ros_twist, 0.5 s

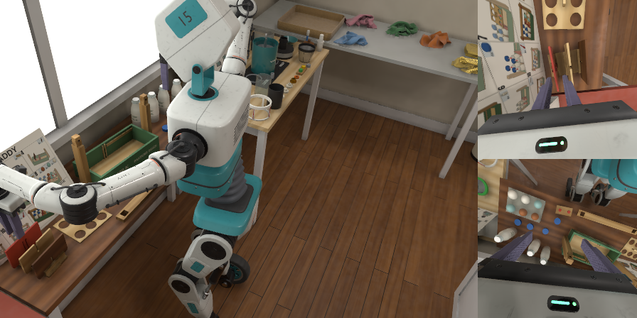R 310 -291 322, 0 0 -100, 0 100 0, 128. L 506 479 141, -1 -1 -100, -99 12 1, 28. Base. Camera -339 1110 1184, 18 -75 -64, -96 -29 6

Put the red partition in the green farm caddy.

right_twist: {linear: {x: 0.000, y: 0.000, z: 0.000}, angular: {x: 0.00, y: 0.00, z: 0.00}}
right_gripper: {position: 0.128}
left_twist: {linear: {x: 0.008, y: 0.019, z: -0.018}, angular: {x: 0.01, y: -0.01, z: 0.06}}
left_gripper: {position: 0.028}
cmd_vel: {linear: {x: 0.000, y: 0.000}, angular: {z: 0.000}}
